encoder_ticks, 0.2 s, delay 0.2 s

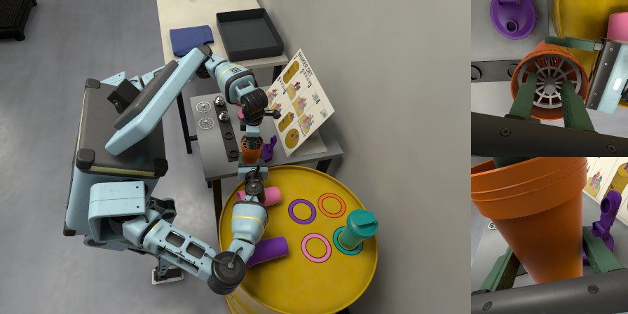R joints 104 44 -93 107 -26 16 -80, 512 -1 107, 17 96 -21, 98 -18 0, 71. L joints 136 10 -93 81 -73 93 -125, 513 0 193, 2 0 -100, -26 -96 0, 30. Torso joints 398. Base. Camera 289 -697 1078, 13 58 -80, 98 -21 1
3229,2546,987,3262,1753,2226,1136,71,3595,2161,989,2967,1218,3102,630,30,398,0,0,2048

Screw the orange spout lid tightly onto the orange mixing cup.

3231,2544,985,3261,1753,2225,1138,61,3627,2198,1010,2962,1241,3145,640,70,398,0,0,2048
